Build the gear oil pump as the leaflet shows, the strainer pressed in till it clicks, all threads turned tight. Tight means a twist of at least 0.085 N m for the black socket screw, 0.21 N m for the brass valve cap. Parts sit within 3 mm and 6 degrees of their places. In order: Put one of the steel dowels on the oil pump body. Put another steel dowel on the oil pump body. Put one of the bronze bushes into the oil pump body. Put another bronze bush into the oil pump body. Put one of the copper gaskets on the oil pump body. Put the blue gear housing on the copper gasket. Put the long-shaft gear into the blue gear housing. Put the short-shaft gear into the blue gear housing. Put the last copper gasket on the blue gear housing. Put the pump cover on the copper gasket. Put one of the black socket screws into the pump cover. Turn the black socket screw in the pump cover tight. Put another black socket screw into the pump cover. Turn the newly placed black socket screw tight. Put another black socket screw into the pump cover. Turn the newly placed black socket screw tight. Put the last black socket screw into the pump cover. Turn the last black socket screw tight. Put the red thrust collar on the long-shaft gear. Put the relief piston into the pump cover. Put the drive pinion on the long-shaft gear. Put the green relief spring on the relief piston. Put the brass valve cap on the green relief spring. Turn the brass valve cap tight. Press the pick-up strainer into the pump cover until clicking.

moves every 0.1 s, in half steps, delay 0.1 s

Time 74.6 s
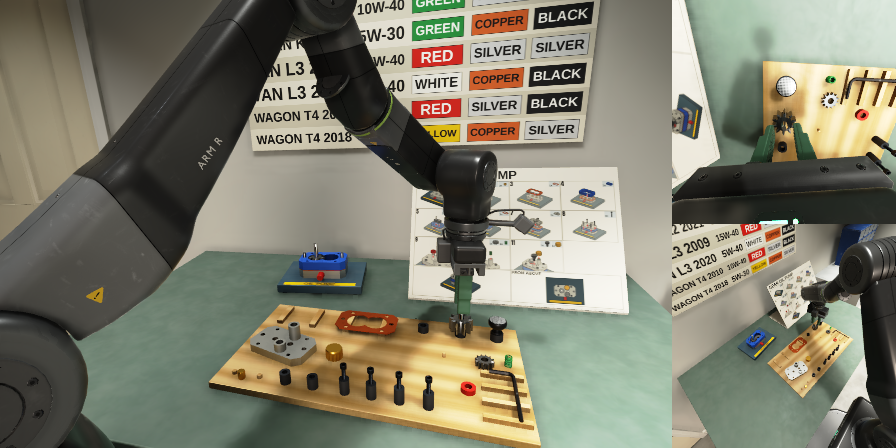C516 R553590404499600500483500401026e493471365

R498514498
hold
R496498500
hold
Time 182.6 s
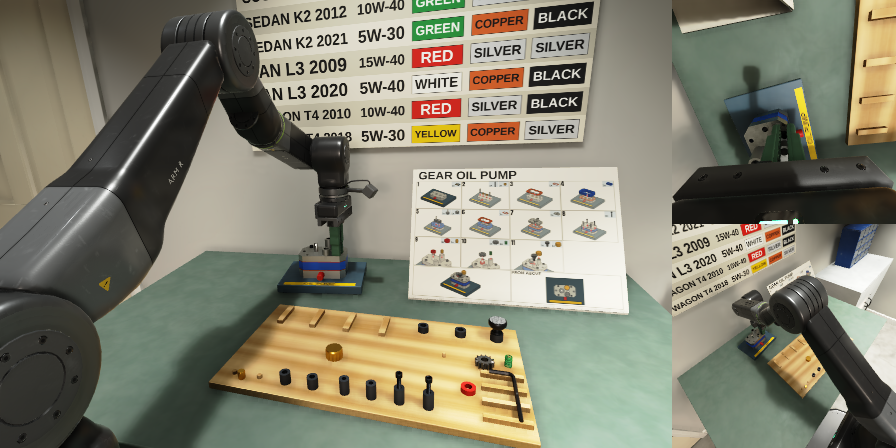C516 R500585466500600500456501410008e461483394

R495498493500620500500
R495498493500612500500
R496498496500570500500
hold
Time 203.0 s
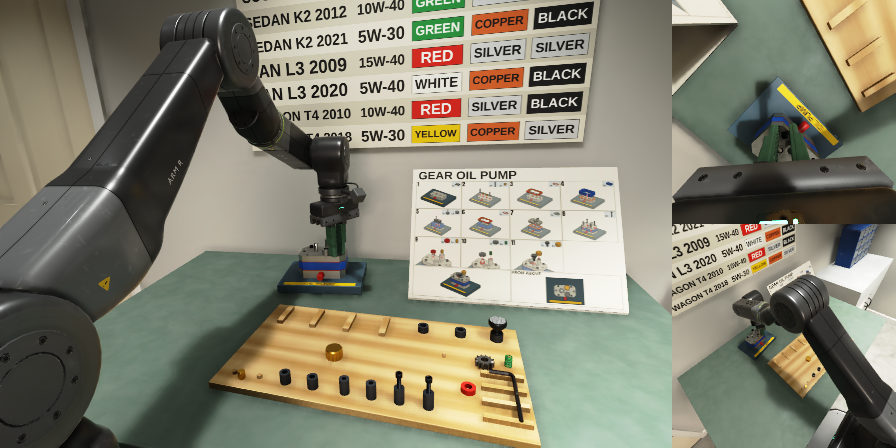C516 R500585466500600500432500426015e461483393

R502498504502380500500
R500498504502380500500
R498498504500390500500
R498498504500430500500
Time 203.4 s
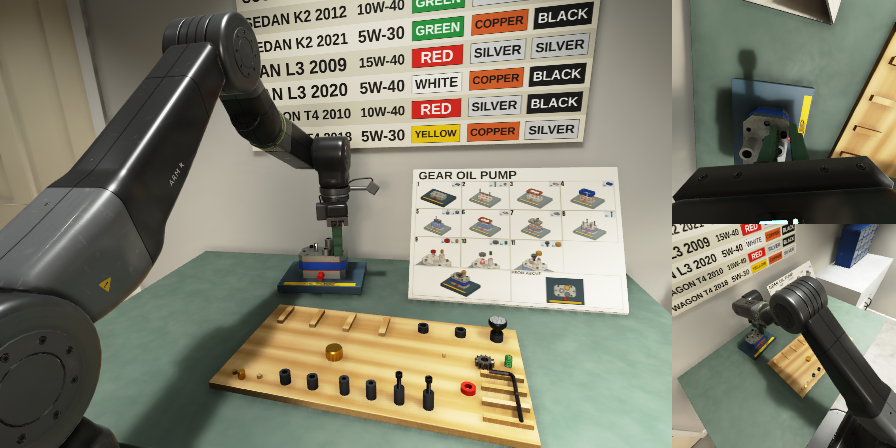C516 R500585467500600500516500401015e462483394

hold
hold
R498498498500500498500
hold
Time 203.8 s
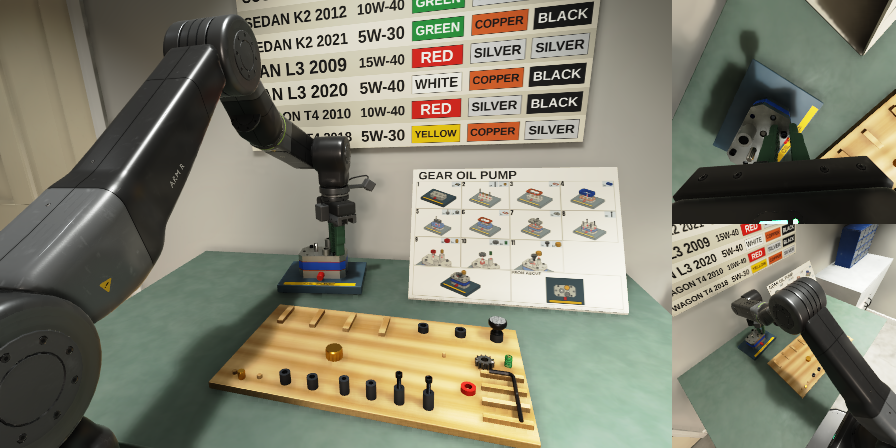C516 R500585468500600500545500411015e462484394

R498498498500500500500
R500498498500500500485
hold
hold
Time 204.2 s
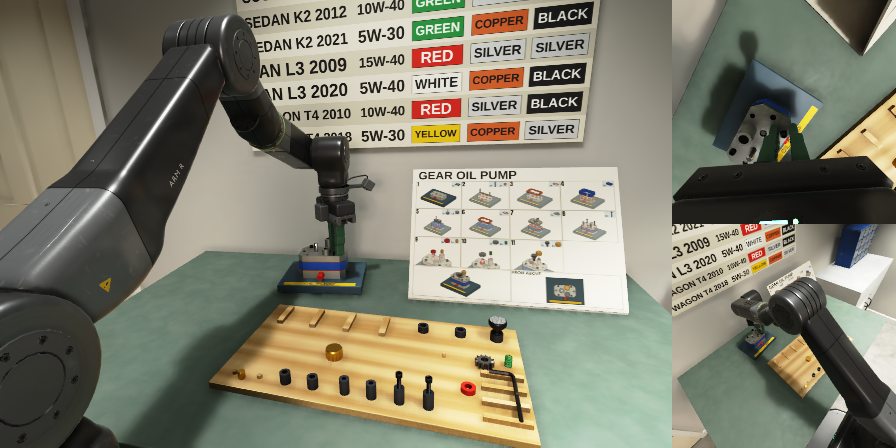C516 R500585468500600500545500411015e461484394

hold
hold
hold
R500498496500508500500
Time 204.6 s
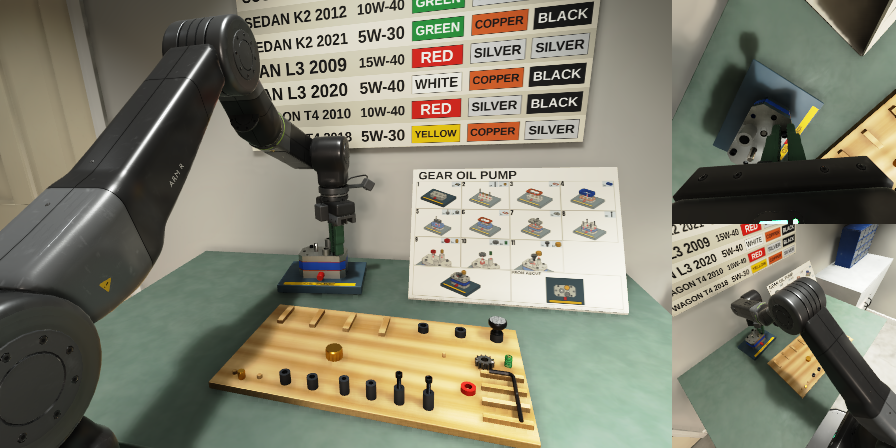C516 R500585468500600500545500411008e461484394

R501498494500550500500
R501498490500596500500
R499498490500616500500
R499498490500618500500
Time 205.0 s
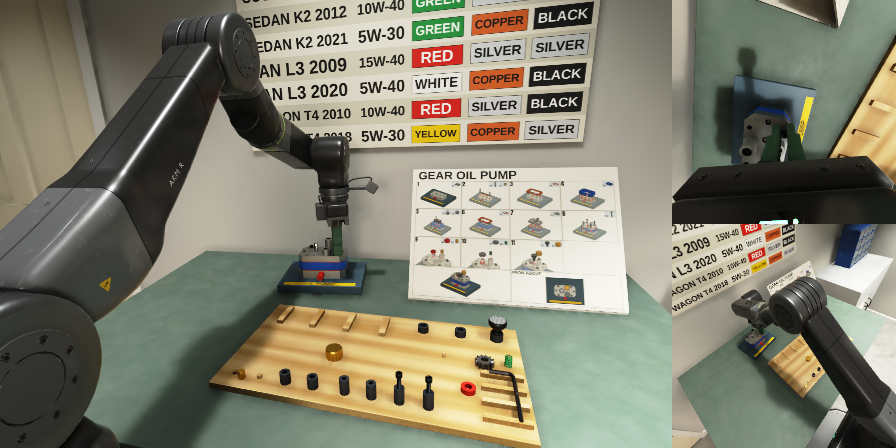C516 R500585467500600500499500400008e461484394

R497498490500620500500
R495498491500620500500
R495498491500620500500
R495498493500610500500
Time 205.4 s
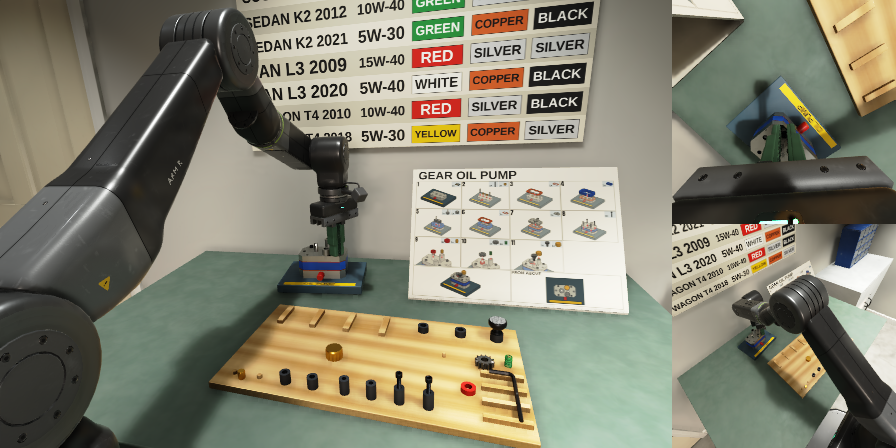C516 R499585466500600500421500438008e461482393

R496498496500570500500
hold
R500498498500504500500
hold
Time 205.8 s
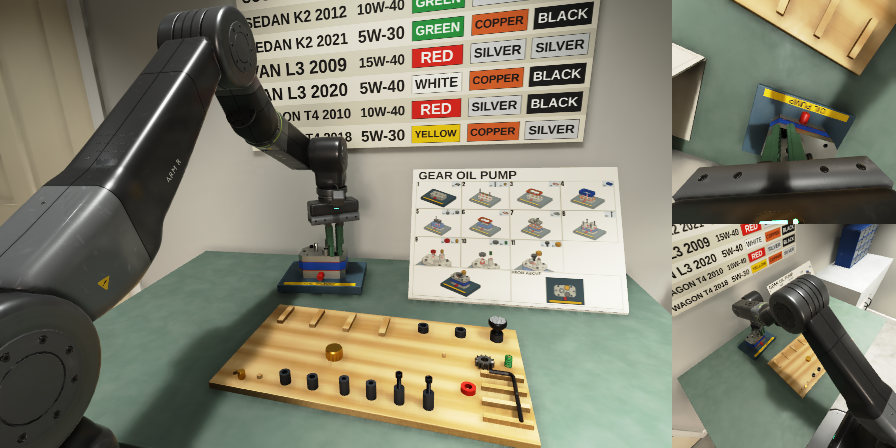C516 R499585465500600500403500476008e461482393

R500498498500500500510
R500498498500500500506
hold
hold
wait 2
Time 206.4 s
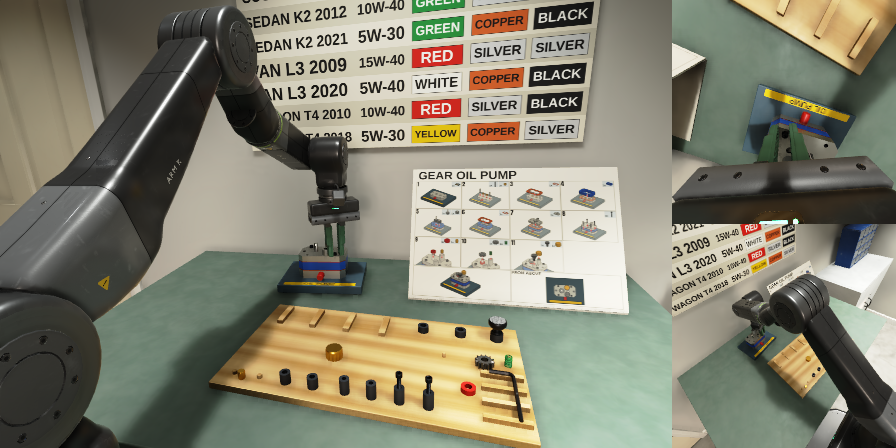C516 R499585465500600500403500476014e461482393

R498500498500492500500
R500500498500450500500
R504498500500406500500
R506498503500384500500
R504498504500380500500
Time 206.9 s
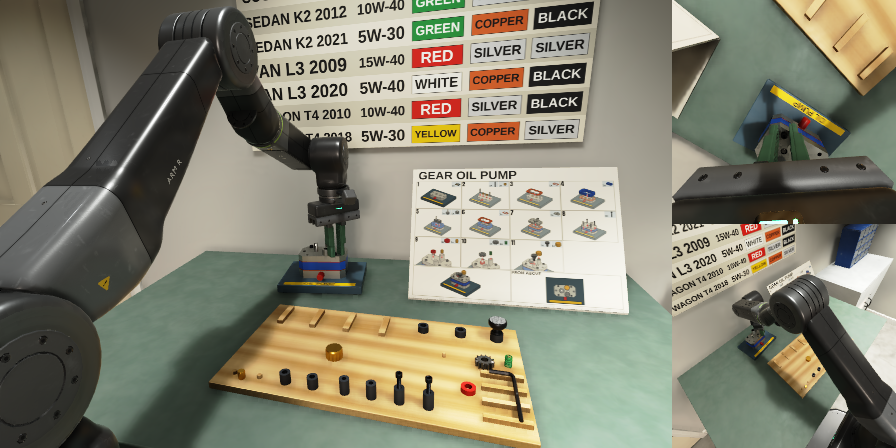C516 R499585466500600500418500443014e461482393

R502498504500380500500
R502498504500380500500
R500498504500380500500
R498498504500388500500
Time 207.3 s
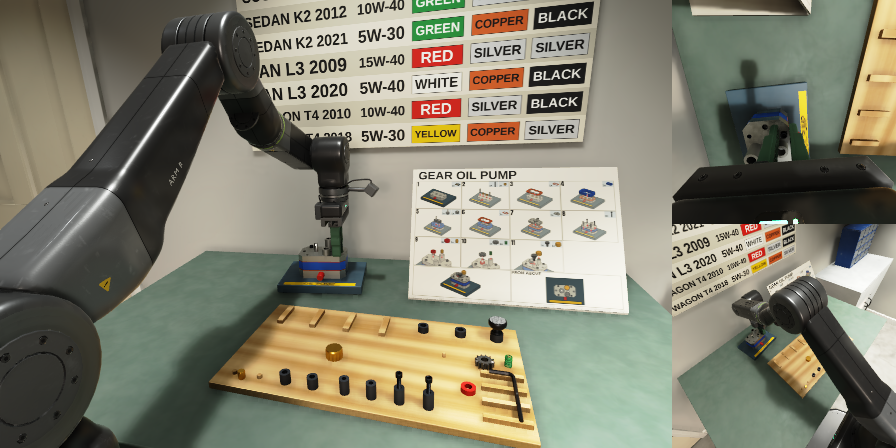C516 R500585467500600500493500400014e461483394

R498498502500430500500
hold
hold
R498498500500500500500
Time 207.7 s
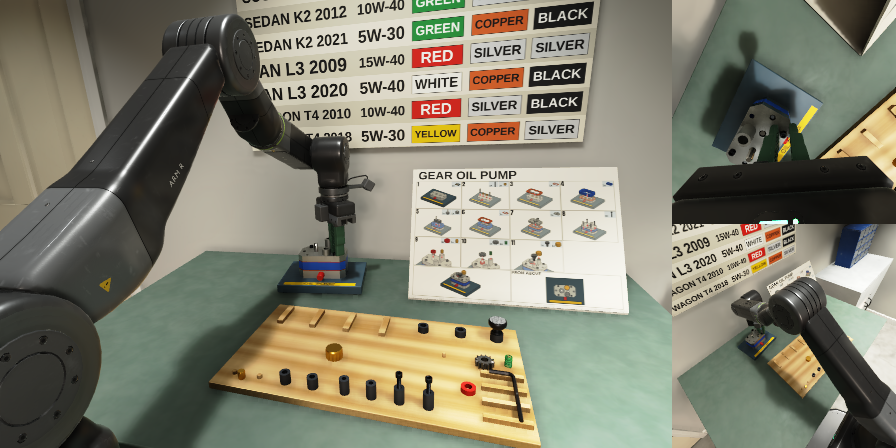C516 R500585468500600500545500411014e461484394

hold
R498498498500500500486
R500498498
hold
hold
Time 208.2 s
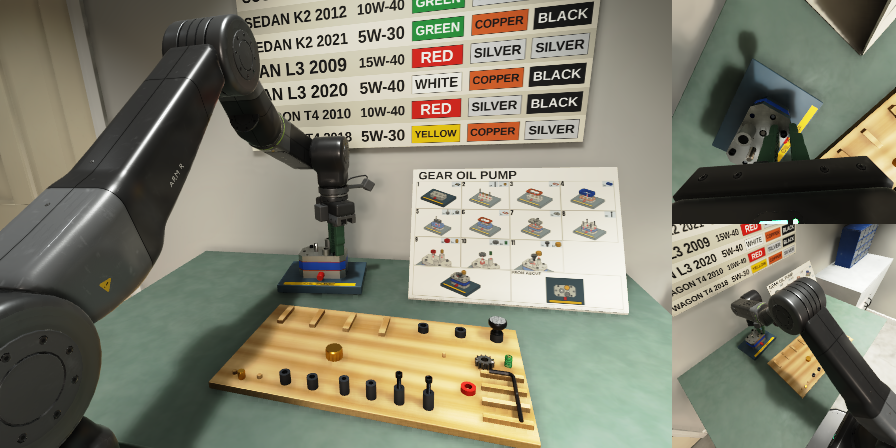C516 R500585468500600500545500411014e461484394

hold
hold
R500498496500508500500
R501498494500550500500
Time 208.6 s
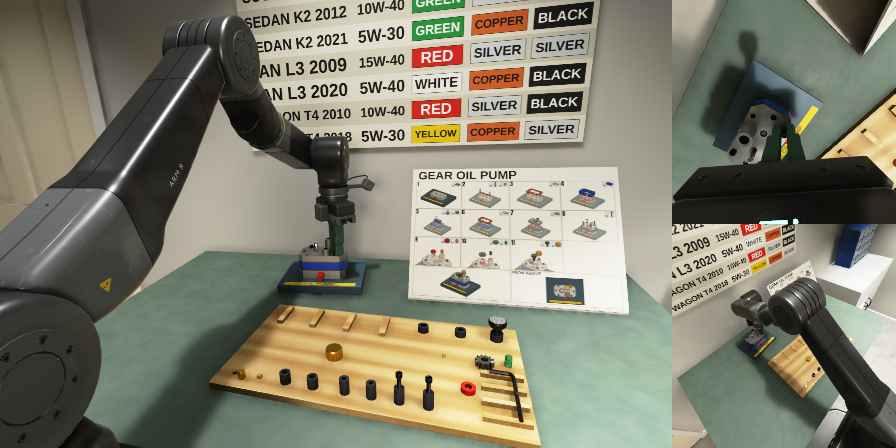C516 R500585468500600500545500411008e461484394

R501498490500594500500
R499498490500616500500
R499498490500620500500
R497498490500620500500
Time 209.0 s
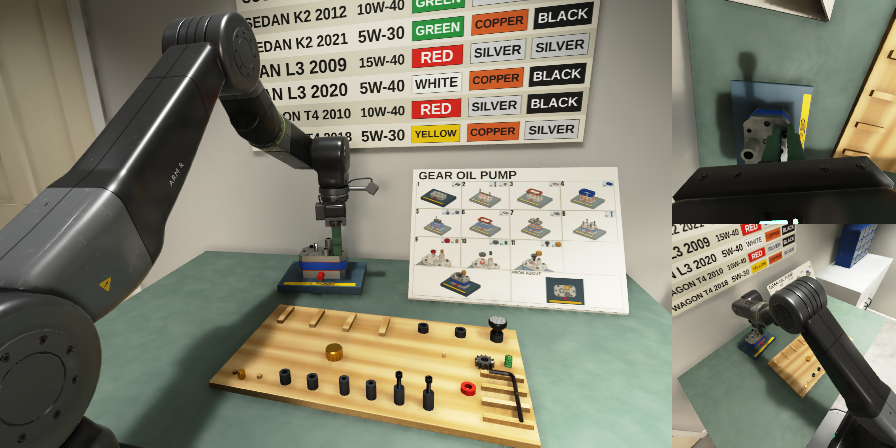C516 R500585467500600500488500401008e462483394

R495498491500618500500
R495498491500618500500
R495498493500612500500
R496498496500572500500
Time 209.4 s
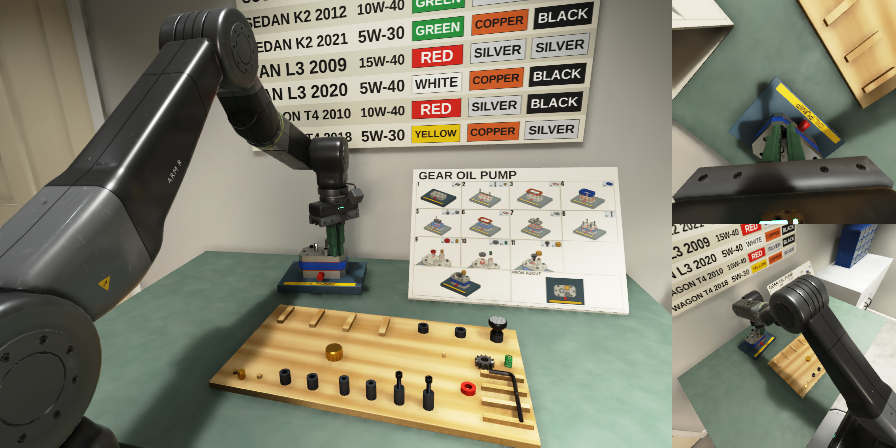C516 R499585466500600500415500447008e461482393

R498498496
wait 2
R500498496500500500510
R500498496500500500507
hold
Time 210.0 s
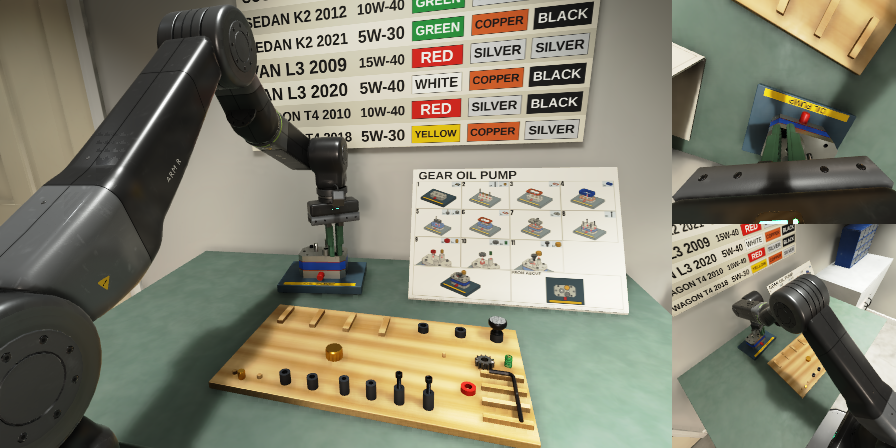C516 R499585465500600501403500476008e461482393

hold
hold
R498498500
R500498500500476500500
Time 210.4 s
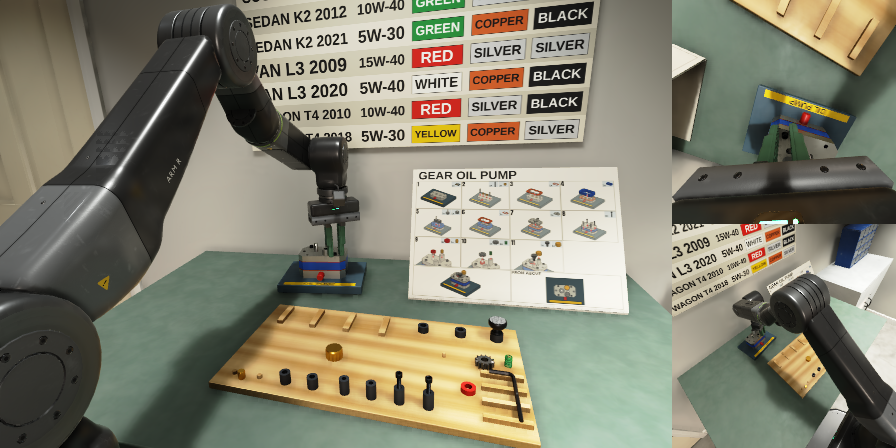C516 R499585465500600500403500476015e461482393

R502498502500434500500
R504500502500404500500
R502500502500394500500
R502498502500392500500
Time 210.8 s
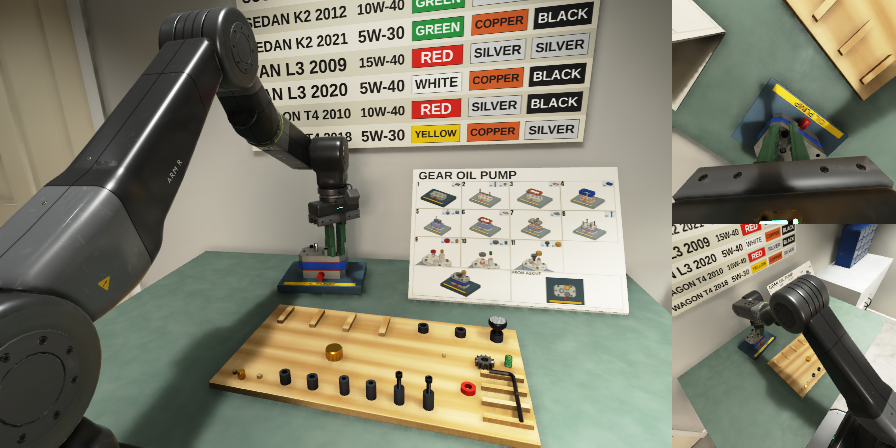C516 R499585466500600500421500438015e461482393

R500498504500392500500
R500498504500392500500
R498498504500392500500
R498498502500416500500
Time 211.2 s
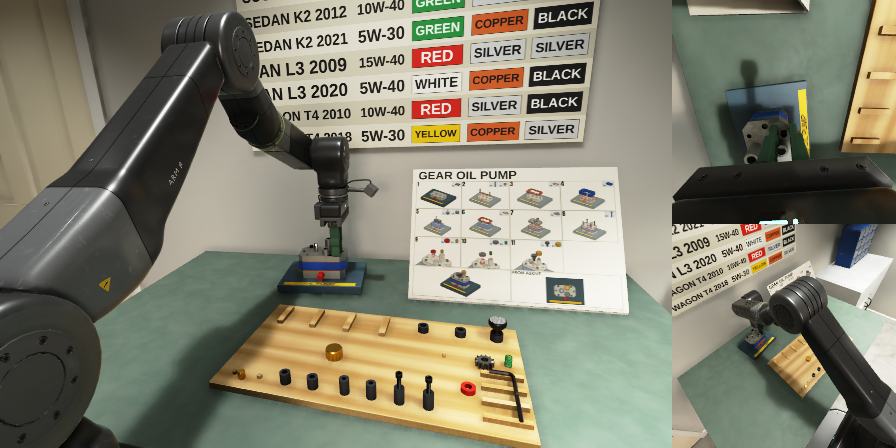C516 R499585467500600500491500400015e461483394

R498498498500460500500
hold
hold
hold
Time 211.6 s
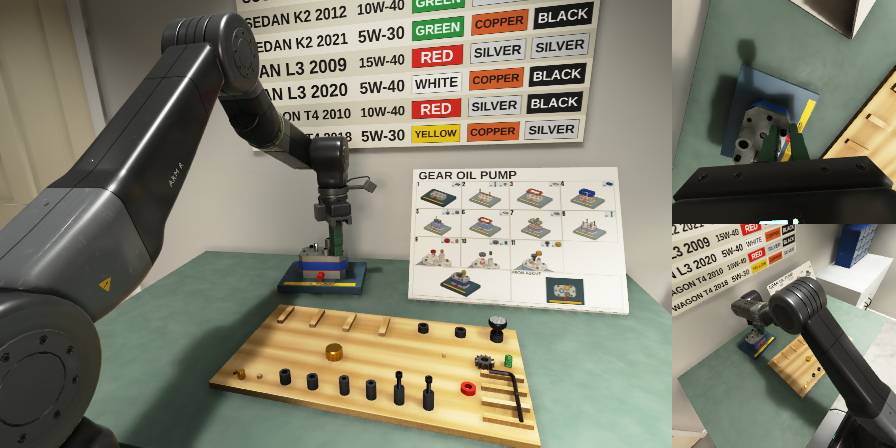C516 R499585467500600500528500404015e461484394

R498498500500500500485
hold
hold
hold
R500498496
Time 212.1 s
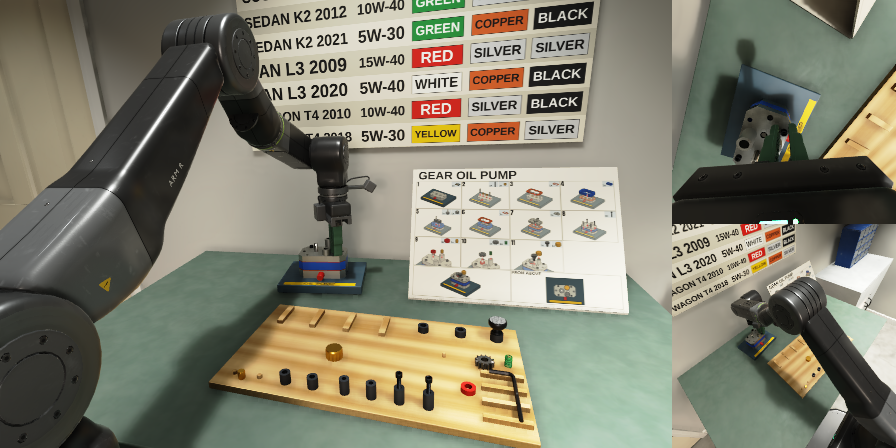C516 R499585467500600500528500404009e461484394

hold
R500498496500520500500
R501498494500554500500
R501498494500580500500
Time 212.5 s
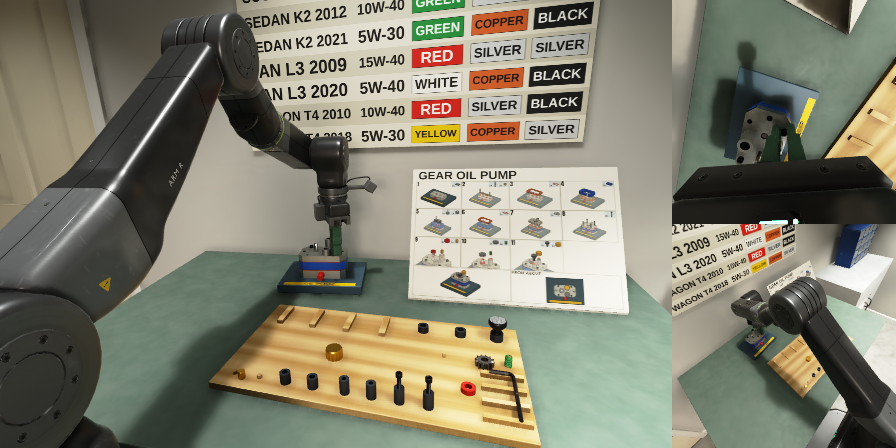C516 R499585467500600500517500402009e461484394

R501498492500588500500
R499498494500570500500
R498498496500534500500
hold
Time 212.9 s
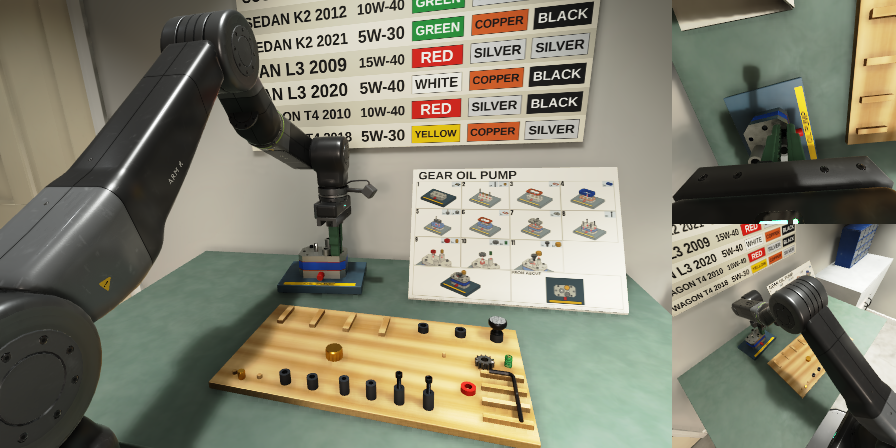C516 R499585467500600500465500406008e461483394

hold
R498498496500544500500
R499498494500580500500
R499498494500560500500
